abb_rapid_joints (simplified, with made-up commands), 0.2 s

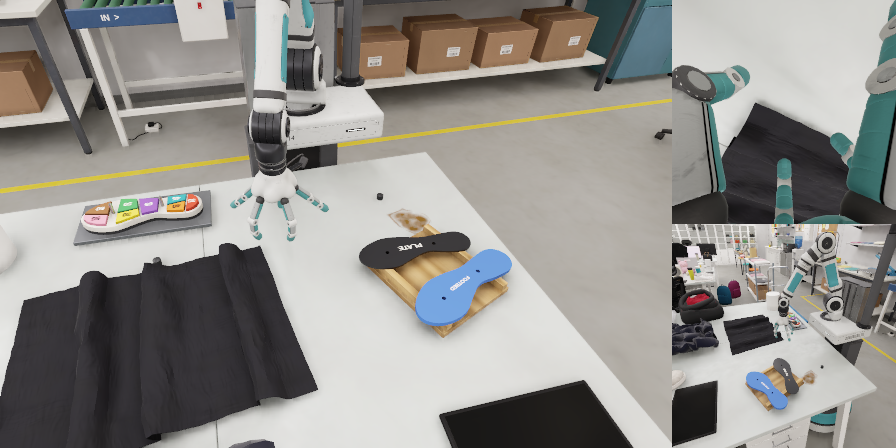R joints 22 11 141 -2 29 -3, 363 -126 109, -1 -1 -100, 95 -31 -1, 111, tips 0 -63 147, 112 -37 130, 37 52 147, -37 51 147, -111 -36 131. Torso joints 715. Base. Camera 1130 -211 765, -72 22 -66, 28 96 2
MoveAbsJ [22.1,10.6,141.1,-1.5,28.7,-2.6], v10, fine, tool0;
g_MoveTo 110.8;
Set_thumb [0.0,-63.3,146.6];
Set_index [112.4,-36.7,129.6];
Set_middle [37.2,51.6,146.8];
Set_ring [-36.8,51.4,147.0];
Set_little [-111.3,-36.2,130.6];
Set_torso [714.8];
Set_base [0.0,0.0,0.0];

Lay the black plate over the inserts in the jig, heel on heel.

MoveAbsJ [10.3,11.4,139.8,-0.5,28.7,1.4], v400, fine, tool0;
g_MoveTo 111.3;
Set_thumb [0.0,-63.5,146.6];
Set_index [112.5,-36.7,129.9];
Set_middle [37.3,52.0,146.8];
Set_ring [-37.0,51.8,147.0];
Set_little [-113.6,-37.0,128.2];
Set_base [-0.1,0.0,0.0];
